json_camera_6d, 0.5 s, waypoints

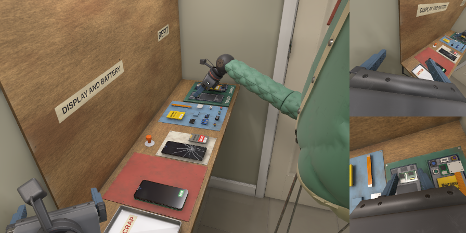R 116 -125 1353, -55 55 62, 34 -53 78, 53. L -206 157 484, -38 -12 92, 92 -15 36, 110. Base. Camera 665, -6 -83 -55
{"right": {"position": [0.116, -0.125, 1.353], "rotation": [-0.758, -0.643, -0.106, 0.342, -0.531, 0.775], "gripper": 0.053}, "left": {"position": [-0.206, 0.157, 0.484], "rotation": [-0.096, -0.982, -0.165, 0.920, -0.151, 0.362], "gripper": 0.110}, "base": [0.000, 0.000, 0.000]}

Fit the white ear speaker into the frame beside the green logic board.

{"right": {"position": [0.134, -0.119, 1.301], "rotation": [-0.758, -0.643, -0.107, 0.342, -0.531, 0.775], "gripper": 0.026}, "left": {"position": [-0.206, 0.157, 0.484], "rotation": [-0.096, -0.981, -0.166, 0.920, -0.151, 0.362], "gripper": 0.110}, "base": [0.000, 0.000, 0.000]}
